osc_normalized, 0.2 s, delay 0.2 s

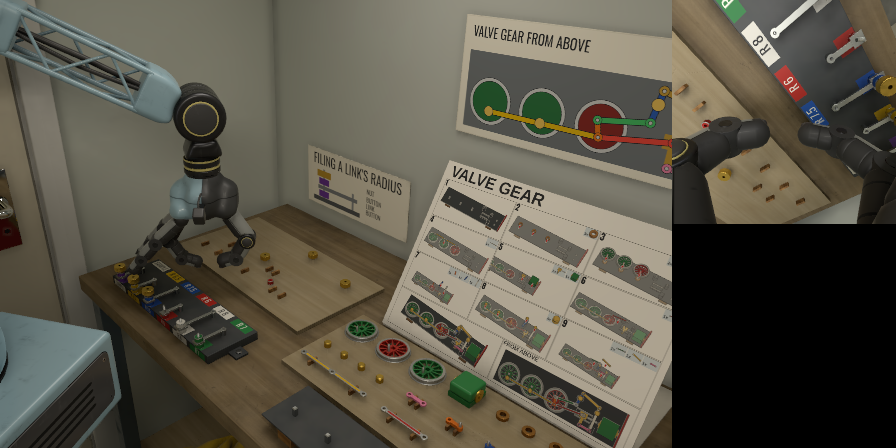R 639 23 73, -1 0 -100, -31 95 1, 24, tips 0 -25 158, 30 124 157, 0 23 159, -30 125 157. Base. Camera -212 -430 612, 87 23 -44, 26 -97 1

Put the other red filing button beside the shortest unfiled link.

[0.138, -0.181, -0.060, 0.000, 0.008, -0.037, 0.68, 0.000, 0.000, 0.000, 0.000, 0.000, 0.000, 0.000, 0.000, 0.000, 0.000, 0.000, 0.000, 0.000, 0.000, 0.000]
